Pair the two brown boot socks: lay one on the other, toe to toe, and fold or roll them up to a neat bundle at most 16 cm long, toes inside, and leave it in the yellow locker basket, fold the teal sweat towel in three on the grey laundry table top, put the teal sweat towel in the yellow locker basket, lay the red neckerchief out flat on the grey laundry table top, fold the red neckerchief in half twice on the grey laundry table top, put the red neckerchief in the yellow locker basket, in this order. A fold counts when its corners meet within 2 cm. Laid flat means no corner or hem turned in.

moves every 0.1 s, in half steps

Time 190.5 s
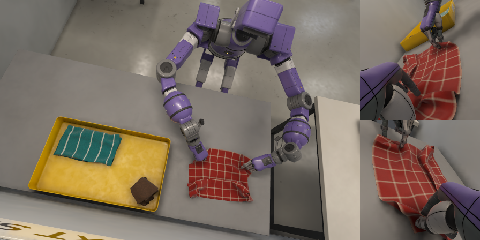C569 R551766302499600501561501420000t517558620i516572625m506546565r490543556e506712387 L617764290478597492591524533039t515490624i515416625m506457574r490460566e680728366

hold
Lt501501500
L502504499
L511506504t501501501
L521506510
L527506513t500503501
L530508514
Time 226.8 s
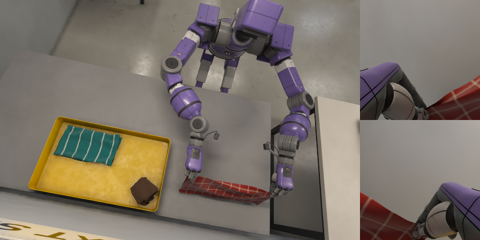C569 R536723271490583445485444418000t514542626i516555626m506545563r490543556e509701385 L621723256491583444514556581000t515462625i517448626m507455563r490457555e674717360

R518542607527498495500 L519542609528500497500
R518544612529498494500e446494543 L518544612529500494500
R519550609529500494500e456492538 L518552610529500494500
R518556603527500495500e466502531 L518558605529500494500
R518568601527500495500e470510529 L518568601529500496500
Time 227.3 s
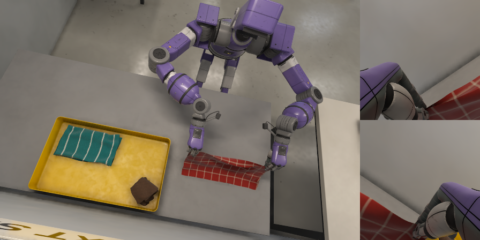C569 R541734298494593463484462409000t514542626i516555626m506545563r490543556e496701396 L626734283494593463515538591000t515462625i517448626m507455563r490457555e690721370

R516572597528500497500 L516572597528500497500
R517574597528500497500 L515576596527500495500e541504537
R517576597527500495500 L517576595527502495500
R515570591524500495500 L517570590525502496500
R513564583522500495500 L516564584521500496500
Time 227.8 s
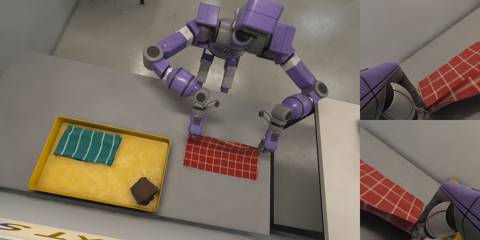C569 R545755326498599486483486402000t514543625i516555627m506545563r490543556e489706403 L631755311497599486517514598000t515462625i517448626m507455563r490457555e701723380

R511546562517500498500e490510512 L510548564514500497500
R508532543511500499500e495504507 L506534544511500499500
R506524535508500498500e496504506 L506526533508500498500
R506520529506500499500 L505520527506500499500
R502512517 L502512517506500499500
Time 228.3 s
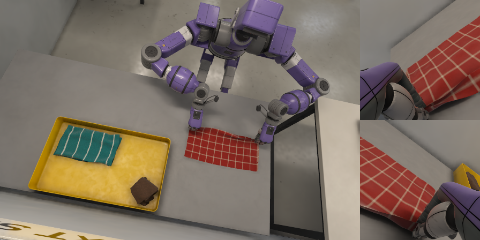C569 R548764339500600496483496402000t514543625i516555627m506545563r490543556e487708405 L633764324499600495517505598000t515462625i517448626m507455563r490457555e705723385

hold
hold
hold
R502498499511500499500t504524490i505475489m500500501r500500501 L500494500508500498500t502478491i504522490m500500501r500500501
R500496500519500497500t502502498i501496497m500500502r500498504 L501490502516500496500t501498498i501501499m500501505r500501505
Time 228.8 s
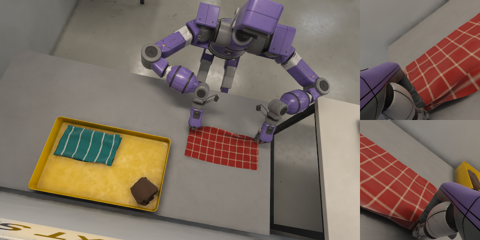C569 R548764340500600499483499402000t514543625i516555627m506545563r490543556e488708405 L633764325500600499517501599000t515462625i517448626m507455563r490457556e705723385

R501494502519500497500t501478501i499520500m500499507r500498508 L499492503519500497500t500521500i498475501m500501509r500502508
R503496505514500497500t501469499i499527499r500500507 L501496506514500497500t500528500i498470500m500499508r500500507
R503498510513500498500t501470499i499527499r500499506 L501498511513500498500t499528500i498473499m500500506r500501505
R503498514513500498500t500483498m500500502 L503498514513500498500t500514499i500487498r500501503
R502498517m500500505 L504500516
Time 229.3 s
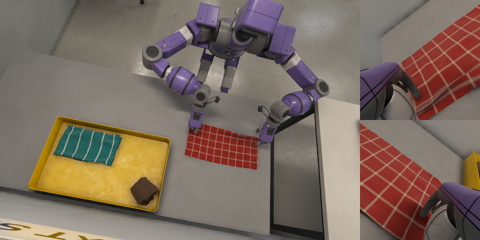C569 R548763343502599513483513402037t515512624i515583625m506544570r490541565e489707403 L633763328502599512517487598038t515490624i515417625m507456573r490459565e703722382

R503500519 L503500519t500501500
R503500523 L505500522
R504500525 L504498525
R504498525 L504500525
R504498525 L504500525
